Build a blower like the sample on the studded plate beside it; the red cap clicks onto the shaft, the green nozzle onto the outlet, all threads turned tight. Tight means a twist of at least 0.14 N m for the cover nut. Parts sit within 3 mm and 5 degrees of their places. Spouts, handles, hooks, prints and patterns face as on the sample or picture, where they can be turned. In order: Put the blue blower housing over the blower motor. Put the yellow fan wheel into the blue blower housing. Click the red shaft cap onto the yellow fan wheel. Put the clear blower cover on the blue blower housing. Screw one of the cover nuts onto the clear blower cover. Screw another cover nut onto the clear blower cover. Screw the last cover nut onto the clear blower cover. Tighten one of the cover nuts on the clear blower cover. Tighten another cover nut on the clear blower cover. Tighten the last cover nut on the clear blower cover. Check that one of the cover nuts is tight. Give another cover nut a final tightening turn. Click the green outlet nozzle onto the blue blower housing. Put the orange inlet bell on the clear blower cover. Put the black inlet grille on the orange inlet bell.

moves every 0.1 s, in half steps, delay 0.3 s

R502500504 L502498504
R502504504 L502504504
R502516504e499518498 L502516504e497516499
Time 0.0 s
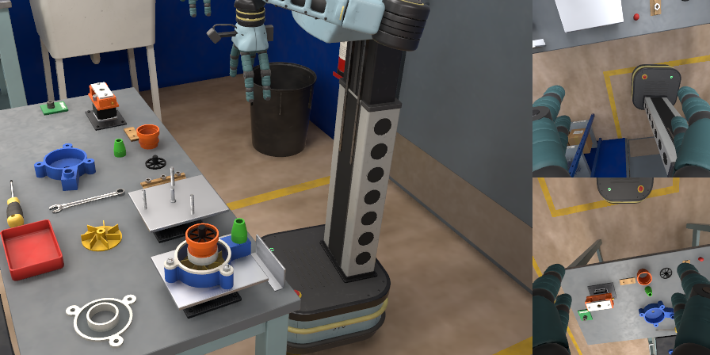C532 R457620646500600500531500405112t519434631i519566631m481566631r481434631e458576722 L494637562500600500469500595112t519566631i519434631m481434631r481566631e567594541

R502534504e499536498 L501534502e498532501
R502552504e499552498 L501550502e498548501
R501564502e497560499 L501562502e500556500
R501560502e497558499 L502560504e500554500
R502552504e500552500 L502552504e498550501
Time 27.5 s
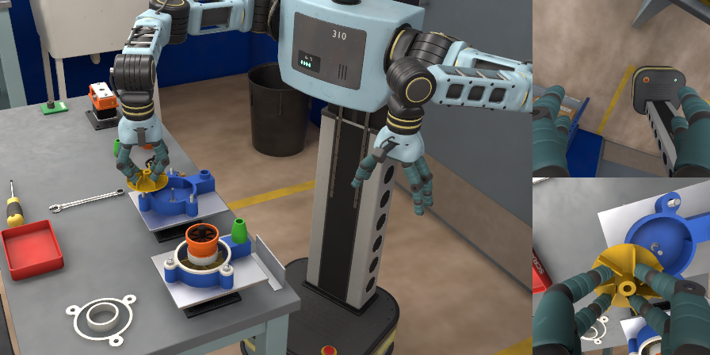C532 R441669518500600500597500523019t518485631i519520631m481516631r481482631e446614595 L562658491500600500422500562112t519566631i519434631m481434631r481566631e634615513

hold
Ri499486495m499490496
R496502502
hold
hold
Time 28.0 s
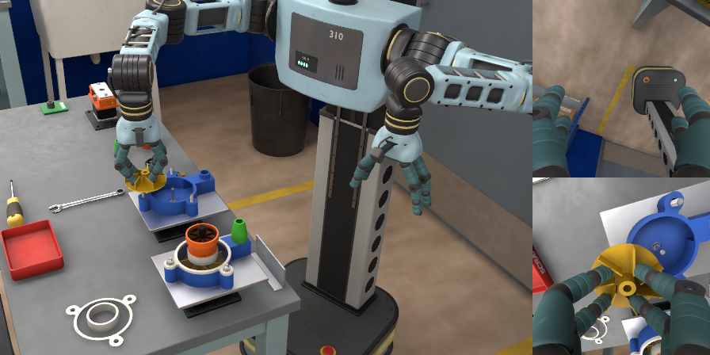C532 R441669518500600500597500523019t518485631i519520631m481516631r481482631e445614595 L562658491500600500422500562112t519566631i519434631m481434631r481566631e634615514

hold
hold
hold
R512500512500504500500
R525500521500510500500
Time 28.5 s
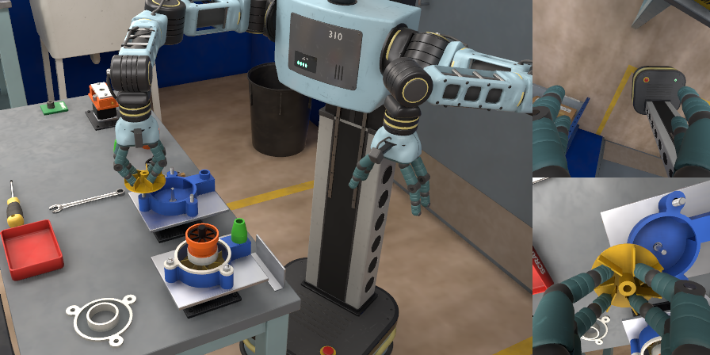C532 R441669518500600500597500523019t518485631i519520631m481516630r481482631e445614595 L562658491500600500422500562112t519566631i519434631m481434631r481566631e634615514

R546502536500518500500
R561510546499524498500
R558524544499520498500i499485495m499489496r499513495
R545536534t501507498i499484494m499487495r499515494
R525534521t501508497i499482493m499486494r499517493
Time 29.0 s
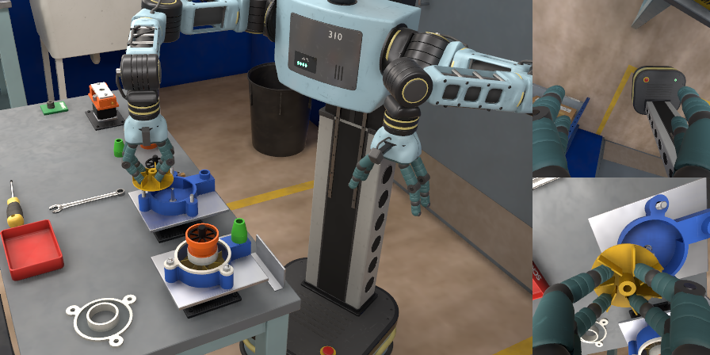C532 R446669521500600500599500517019t518485631i519520631m481516630r481482631e443614597 L562658491500600500422500562112t519566631i519434631m481434631r481566631e634615514

R511526510502502499500t501507498i499484494m499488495r499515494
R503514505t501505498i499486495m499490496r499512495
Ri499486495m499490496r499512495
Ri499487495m499490496r499513495
Ri499487496m499491497r499513496
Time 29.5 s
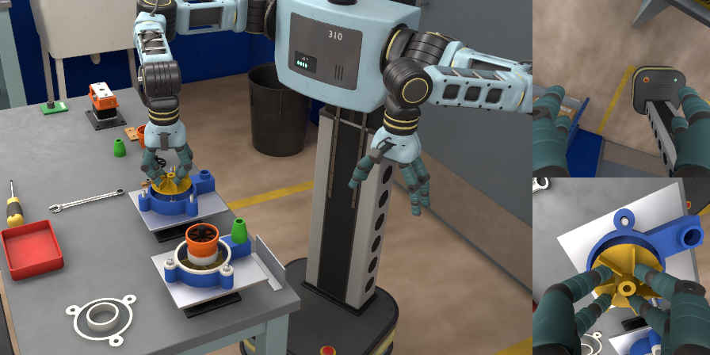C532 R453675526500600500600500509019t518485631i519519631m481516630r481482631e440616602 L562658491500600500422500562112t519566631i519434631m481434631r481566631e634615514

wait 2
R499500503500498500500
R501500502502496499500i499487495m499490496r499513495
R501504502502494499500
R501508502
R501510502
R501510502e503498496
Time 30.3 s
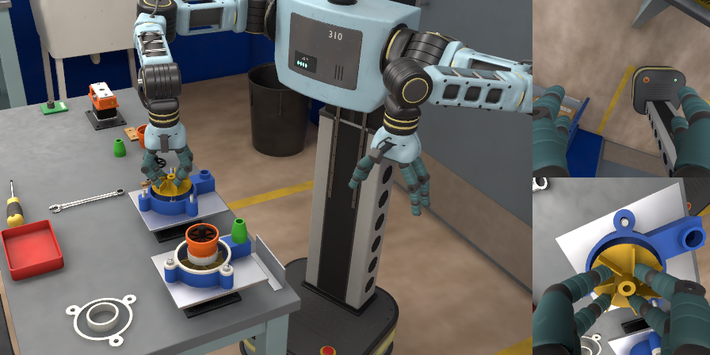C532 R453676526500600501599500510019t519484631i519519631m481516630r481482631e440616602 L562658491500600500422500562112t519566631i519434631m481434631r481566631e634615514

R500510504
R500510504
R500512504
R499512503
R499512503
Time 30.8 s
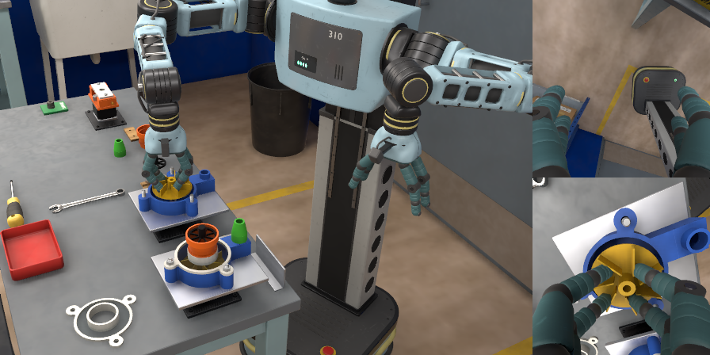C532 R453678526501600501599499512019t519484631i519519631m481516630r481482631e440617601 L562658491500600500422500562112t519566631i519434631m481434631r481566631e634615514

R501510502
R502510504
R500512504
R500512504
R499512503
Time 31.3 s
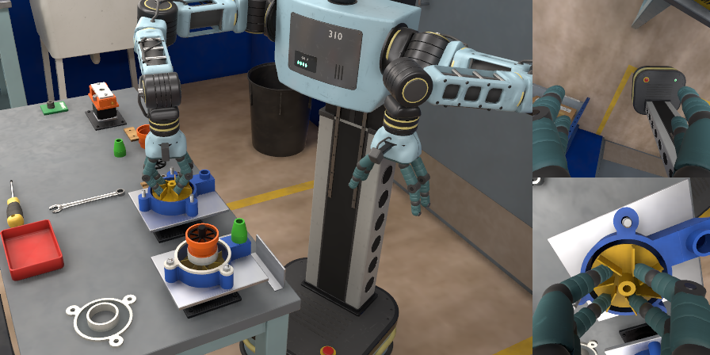C532 R453681526501600501599499512019t519484631i519519631m481516630r481482631e440618601 L562658491500600500422500562112t519566631i519434631m481434631r481566631e634615514

R501512502
R501512502
R499510503
R499510503
R499508503
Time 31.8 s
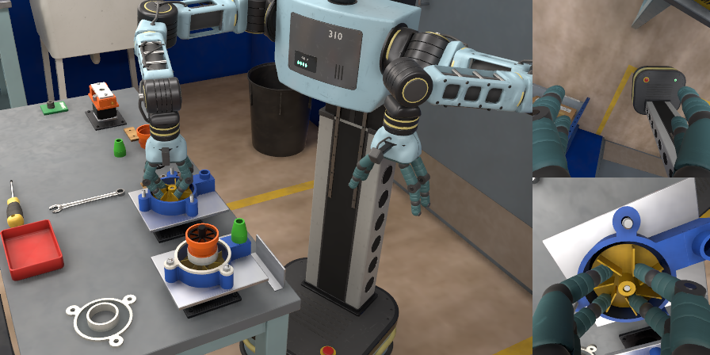C532 R453684526501600501599499512019t519484631i519519631m481516630r481482631e440619601 L562658491500600500422500562112t519566631i519434631m481434631r481566631e634615514

hold
hold
hold
R500502504t500503499i499493498m499495498r499507498
Rt500499500i500500501m500500501r500500501
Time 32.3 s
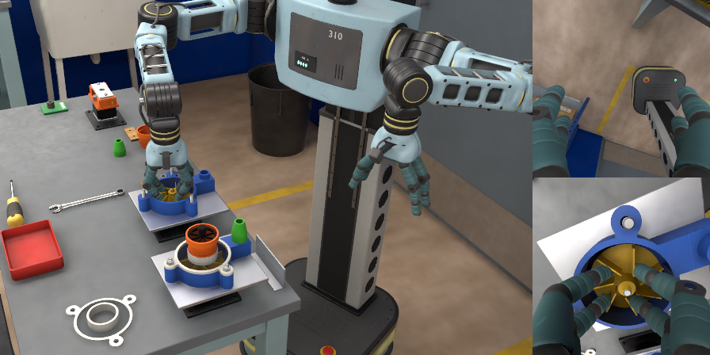C532 R453686526501600501599499512019t519484631i519519631m481516630r481482631e440620600 L562658491500600500422500562112t519566631i519434631m481434631r481566631e634615514

Rt500498500i500502500m500502500r500498500
R499502503t500497500i500503500m500503500r500497500
R499502503
Rr500497500
Rt500499500i500503500r500496500
hold
Rr500495501
Ri500503500r500495501
Rr500495501
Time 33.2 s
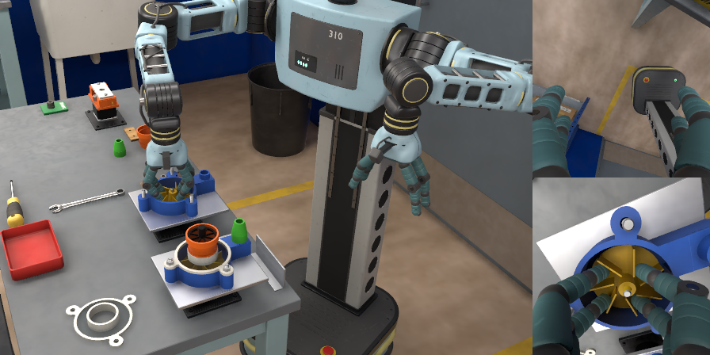C532 R453686526500600501599500512025t518481631i519522631m481519631r481481630e440620601 L562658491500600500422500562112t519566631i519434631m481434631r481566631e634615514

Ri500504500r500494501
Rm500501500
Ri500504501r500493501
hold
R498492501r500493502
R498480501
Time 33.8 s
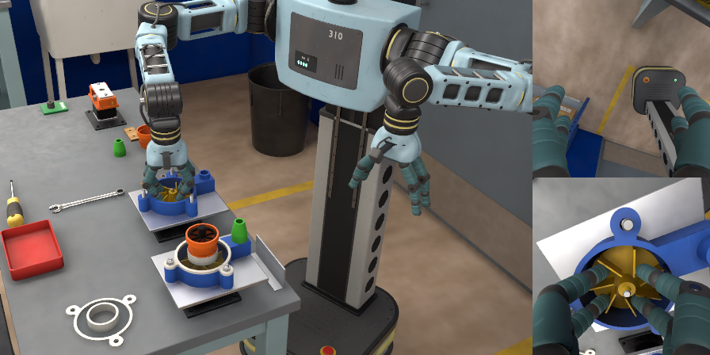C532 R453686526500600501599500512026t518480631i519523630m481519630r481480630e440620601 L562658491500600500422500562112t519566631i519434631m481434631r481566631e634615514

R499458503495498498500r500493502
R500434504490496498500i500499501
R504426531479490497500t500499500i500496500m500501500r500501500e468466559
R512432572469482495500t500498500r500505499
R518452615460474490500m500502500
R525474643455468488500
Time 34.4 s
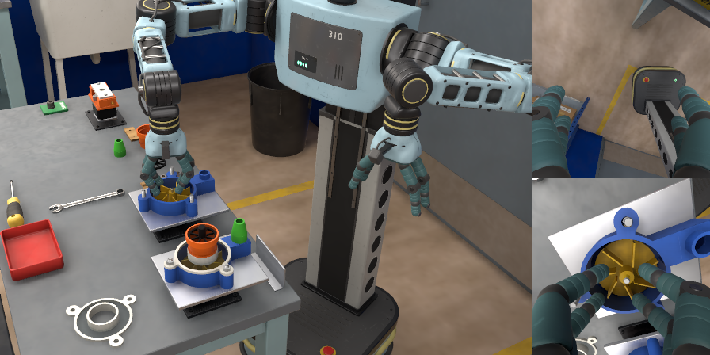C532 R453678526501600498599499514029t518480631i519525631m481520630r481473632e439618602 L562658491500600500422500562112t519566631i519434631m481434631r481566631e634615514

R526504651456468487500m500501501
R528534646463474486500
R525562619475484490500
R519586584488492493500
R511590548
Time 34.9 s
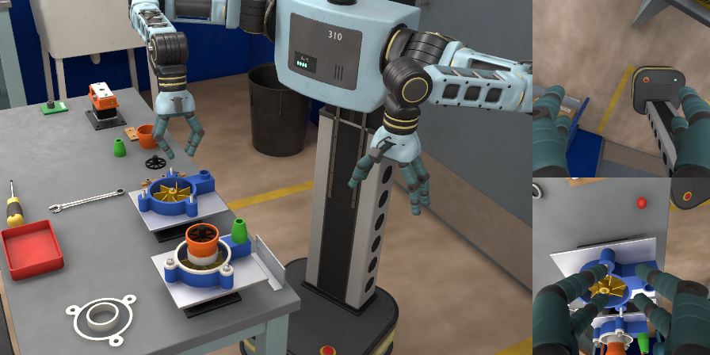C532 R457672550510595469595501532027t518478631i519522631m481522631r481478631e429617635 L561658492500600500422500562112t519566631i519434631m481434631r481566631e634615514

R507580523
R502558510e500512500
R503536505e498502496
R502518504
hold
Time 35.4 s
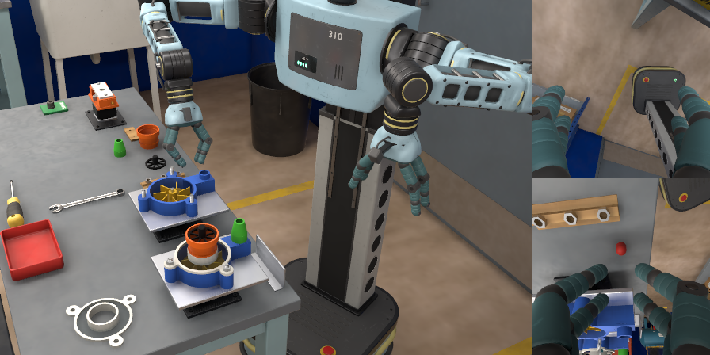C532 R460688563516591462593500537027t518478631i519522631m481522631r481478631e431625657 L561658491500600500422500562112t519566631i519434631m481434631r481566631e634615513

R501502502
hold
hold
hold
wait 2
R502500499
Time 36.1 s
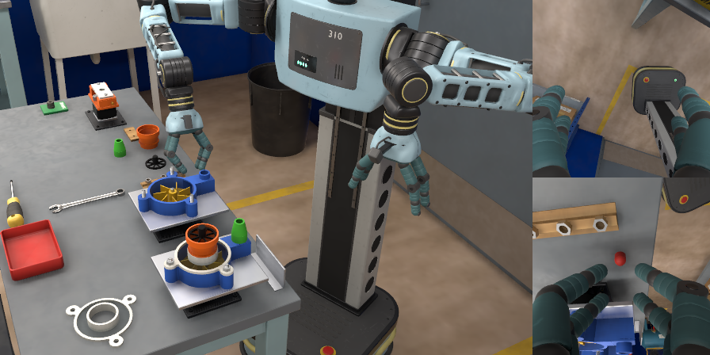C532 R460692564516591463593499537027t518478631i519522631m481522631r481478631e431625656 L561658491500600500422500562112t519566631i519434631m481434631r481566631e634615514

hold
hold
R501498502
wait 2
R503512496i500498500m500498500r500501500
R504526489t500504499i500493498m500492498r500507498
R507540481t501500500i500499500m500499500r500501500
R510544478t500500501
R509538481498500501500t500499501r500498501
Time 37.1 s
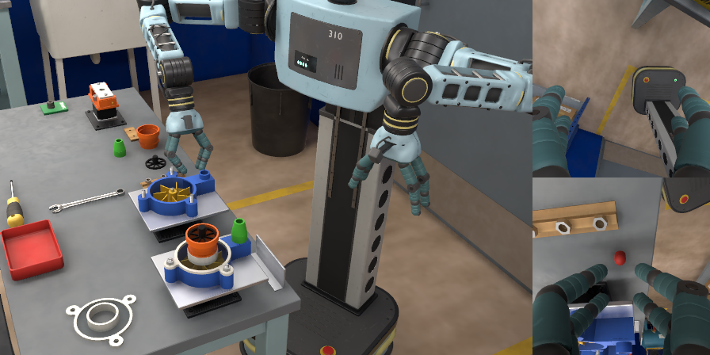C532 R460692563516591463593499537027t518478631i519521631m481521631r481478631e430625655 L561658491500600500422500562112t519566631i519434631m481434631r481566631e634615514

R507526488m500502500
hold
hold
hold
hold
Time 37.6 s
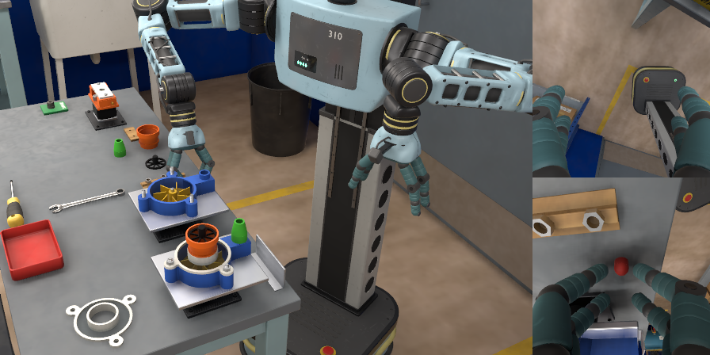C532 R462700559516591462593500537025t518479631i519520631m481520631r481480631e429628649 L561658491500600500422500562112t519566631i519434631m481434631r481566631e634615514

Rt500506500i500495500m500495500r500505500
hold
Rt500506500i500495500m500495500r500505500
Rt500506500i500495500m500495500r500505500
Rt500506500i500495500m500495500r500505500
Rt500500499i500500499m500495500r500505500
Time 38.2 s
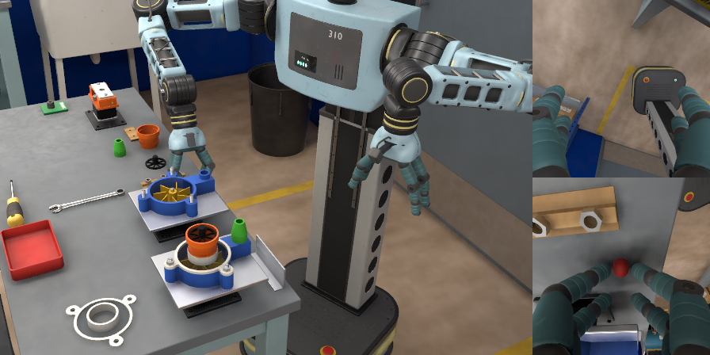C532 R462701559515591462593500537018t518483631i519517631m481517631r481482631e429628649 L561658491500600500422500562112t519566631i519434631m481434631r481566631e634615514

Ri500500499m500495500r500505500
Rm500495500r500505500
Rm500495500r500505500
Rm500495500r500505500
Rt500504499i500493498m500495497r500506497
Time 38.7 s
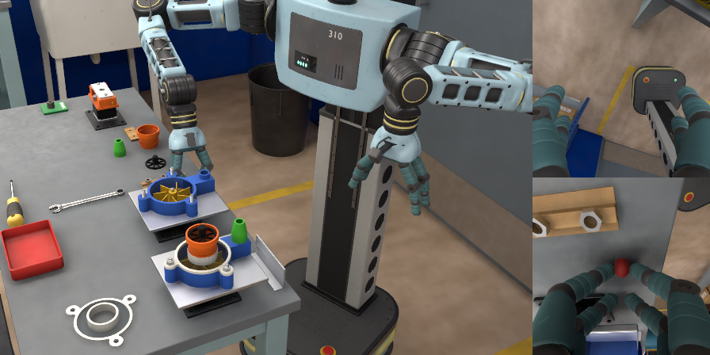C532 R462701559515591462593500537014t518486631i519516631m481511631r481489631e429628649 L561658491500600500422500562112t519566631i519434631m481434631r481566631e634615514

Rt500509497i500486495m500488494r500512494
Rt500512495i500480492m500483490r500517490
Ri500482492
Rt500512495i500482492m500483491r500517491
hold
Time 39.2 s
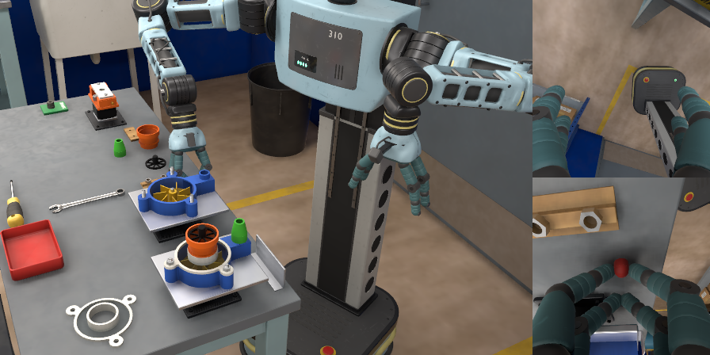C532 R462701559515591462593500537012t518487631i519514631m481506631r481494631e429628649 L561658491500600500422500562112t519566631i519434631m481434631r481566631e634615514

hold
R499488507
R497476512
R492456521
R490436527
R490412527
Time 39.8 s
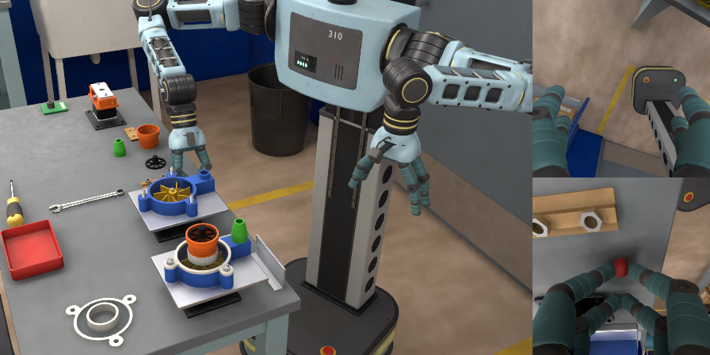C532 R462700559515591462593500537010t518487630i519513631m481505630r481495630e429628649 L561658491500600500422500562112t519566631i519434631m481434631r481566631e634615514

R493392519
R494382492
R495384460e493464461
R492410417e485466412
R491442385e485474383
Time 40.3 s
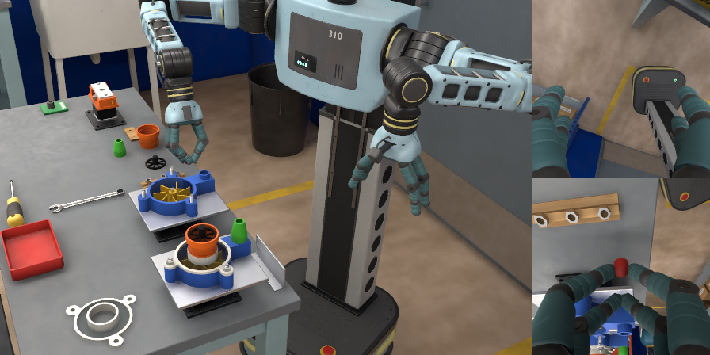C532 R460683563515591462593500537010t518487630i519513631m481505630r481495630e431624657 L561658492500600500422500562112t519566631i519434631m481434631r481566631e634615514

R488472366e493484366
R489490364e504490366
R492504374
R494514392
R494524421
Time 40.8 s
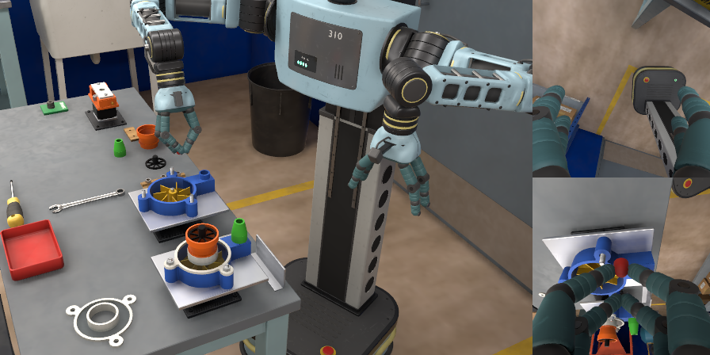C532 R457669543516591463593499538010t518487630i519513631m481505630r481495630e428618641 L561658491500600500422500562112t519566631i519434631m481434631r481566631e634615513

R496530449
R497528475
R498522492
hold
hold
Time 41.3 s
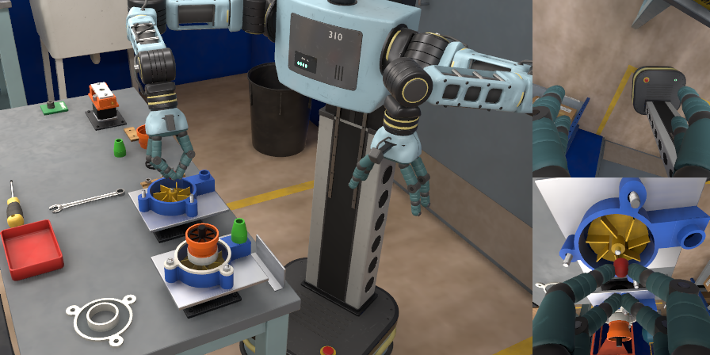C532 R456673524516591463593499538010t518487630i519513631m481505630r481495630e431619620 L562658491500600500422500562112t519566631i519434631m481434631r481566631e634615514

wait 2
R499500503
R499502503
R499504503
R499506503
R499508503
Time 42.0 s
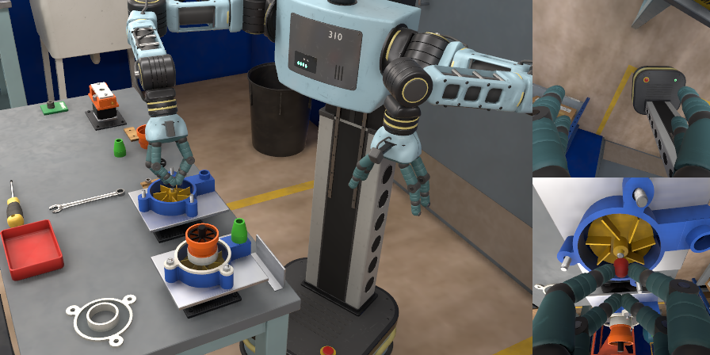C532 R456675523515591462593500537010t518487630i519513631m481505630r481495630e431620619 L562658491500600500422500562112t519566631i519434631m481434631r481566631e634615514

R499510503
R499512503
R501512502
R501512502
R501512502
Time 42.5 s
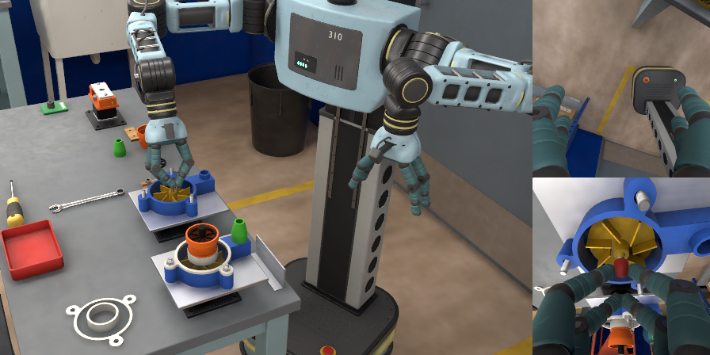C532 R456676523515591462593500537010t518487630i519513631m481505630r481495630e431621619 L562658491500600500422500562112t519566631i519434631m481434631r481566631e634615514

R499510503
R499508503
hold
hold
Rt500509496i500486494m500487493r500513493
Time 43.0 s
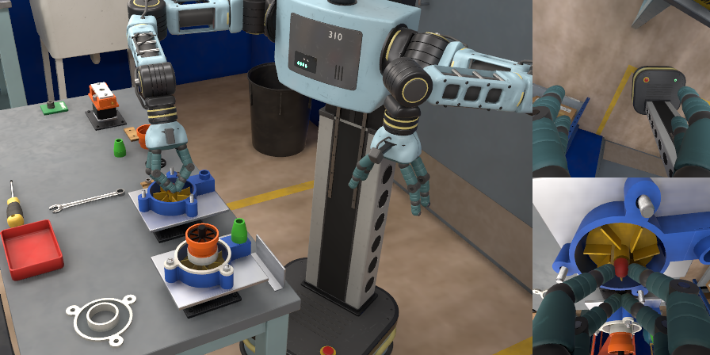C532 R456679523515591462593500537010t518487630i519513631m481505630r481495630e431622619 L562658491500600500422500562112t519566631i519434631m481434631r481566631e634615514

Rt500503499i500495498m500496498r500504498
Rt500499500i500501500m500501500r500499500
Rt500497500i500503500m500503500r500497500
Rt500497500i500503500m500503500r500497500
hold
Rm500503500r500497500
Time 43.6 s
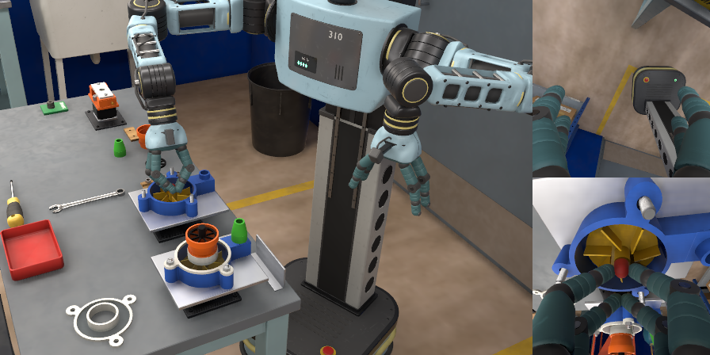C532 R456679523515591462593500537012t518486630i519515631m481507630r481494630e431622619 L562658491500600500422500562112t519566631i519434631m481434631r481566631e634615514

Rt500501500i500499500m500506500r500493500
R502496504502500499500t500500501m500506500
R501494502508500503500
R502492499516500506500m500503500
R503490496522500510500m500502501r500498501
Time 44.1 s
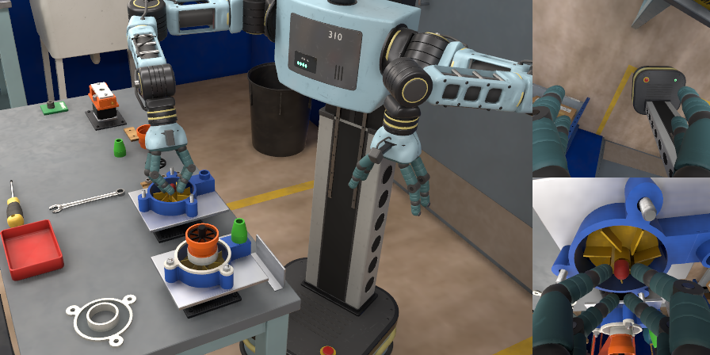C532 R456680523515591462593500537018t518484630i519517631m481511630r481489630e431622619 L562658491500600500422500562112t519566631i519434631m481434631r481566631e634615514

R503492496527500511500
R503494496527500511500
R504496498525500510500
R502496499517500508500
hold
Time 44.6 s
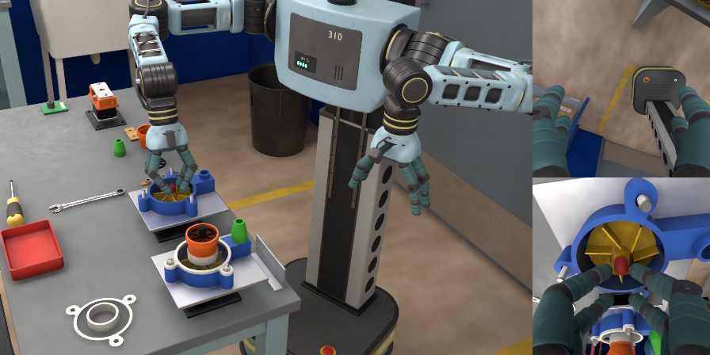C532 R456679523511596473593499537017t518484631i519516631m481516631r481484631e434620613 L561658491500600500422500562112t519566631i519434631m481434631r481566631e634615514

hold
hold
hold
Rt500506500i500496501m500494500r500506500
hold
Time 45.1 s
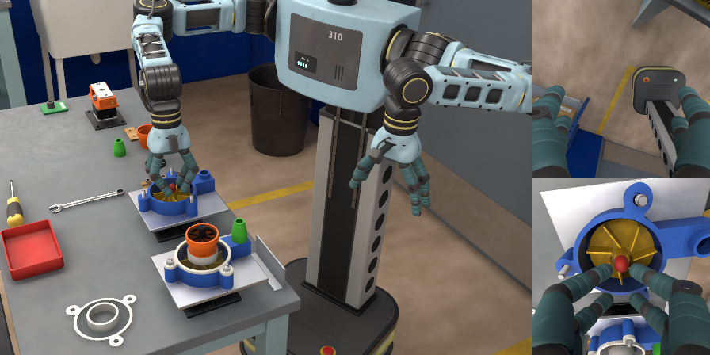C532 R456678522507599484593499537017t518484631i519516631m481517631r481483631e437618606 L562658491500600500422500562112t519566631i519434631m481434631r481566631e634615514

Rt500506500i500495500m500494500r500506500
Rt500506500i500494500m500494500r500506500
Rt500501500i500499500m500494500r500506500
Rt500500499i500499499m500494499r500506499
R500500504t500507497i500491496m500494497r500506497
Rt500508497i500489496m500493496r500507496
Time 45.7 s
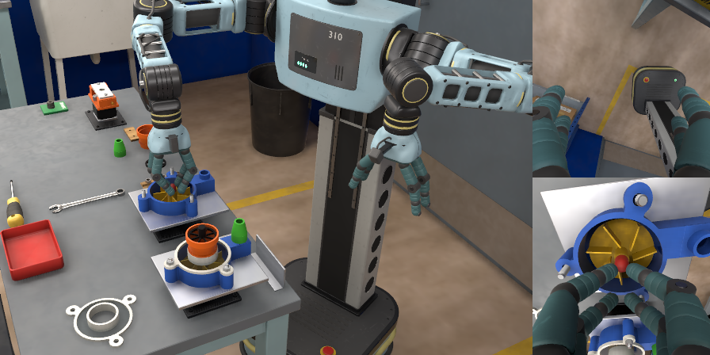C532 R456678522507599484593500537007t518490632i519513632m481510631r481490632e437618606 L562658491500600500422500562112t519566631i519434631m481434631r481566631e634615514

hold
hold
R499504503
R499506503
R500510504
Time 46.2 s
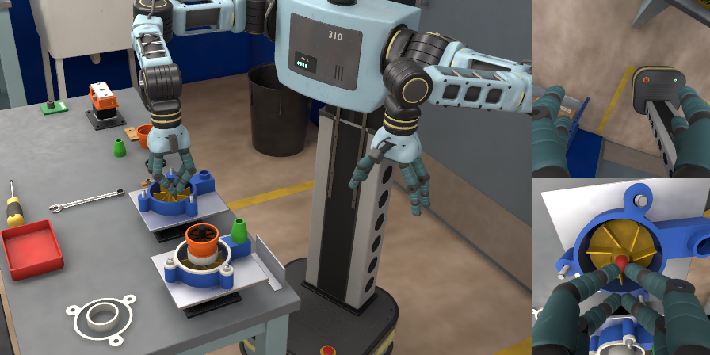C532 R456678522507599484593500537004t518491631i519511631m481506630r481494630e437618606 L562658491500600500422500562112t519566631i519434631m481434631r481566631e634615514

R500512504
R499516503e502500495
R499518503
R499518503
R500518504
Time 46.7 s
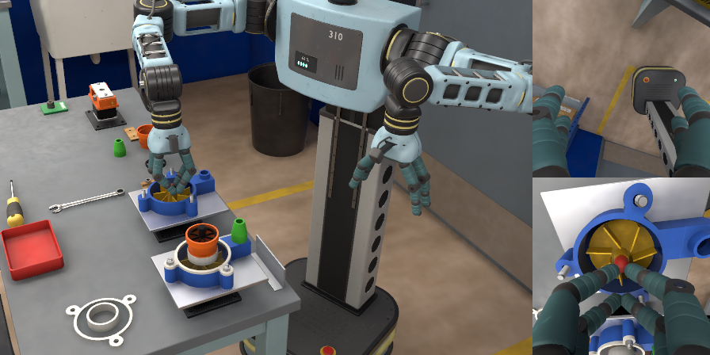C532 R456678522507599484593500537004t518491631i519511631m481506630r481494630e437619606 L562658491500600500422500562112t519566631i519434631m481434631r481566631e634615514

hold
hold
R500504504t500505498i500493497m500496498r500504498
R500490504t500502499i500498499m500499499r500501499
R499466503t500499500i500501500m500501500r500499500
R499438503t500497500i500504500m500503500r500497500
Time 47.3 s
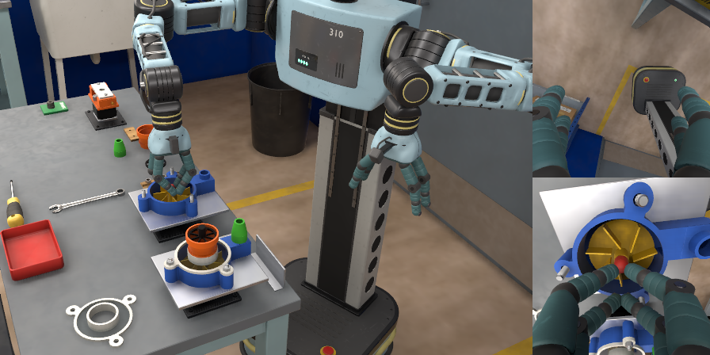C532 R456679522506599484593500537005t518490631i519511631m481506630r481494630e437618606 L562658491500600500422500562112t519566631i519434631m481434631r481566631e634614514

R500414504t500493500i500507500m500508500r500492500
R503408505t500482500i500518500m500520500r500481500
R500418504t501476500i500524500m500527500r500473500e505466497
R499434503i500519500m500522500r500478500e506466499
R498456501m500513500e505478497
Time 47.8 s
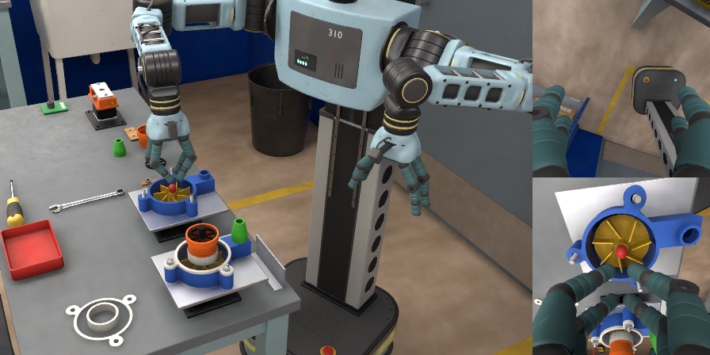C532 R456669523507599484593500537015t518485631i519516631m481512630r481488630e437615606 L562658491500600500422500562112t519566631i519434631m481434631r481566631e634614514

R501474502r500494500
R501486502
hold
hold
hold
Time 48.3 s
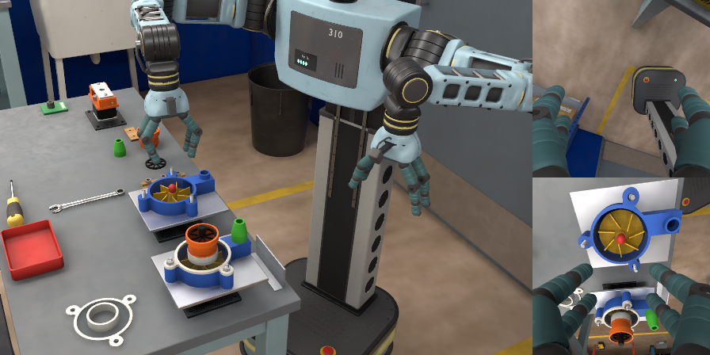C532 R456658522507599484593500537057t519463631i519537631m481536631r481464631e438609606 L562658491500600500422500562112t519566631i519434631m481434631r481566631e634614514

hold
hold
R498500505
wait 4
B502502500
B508508500
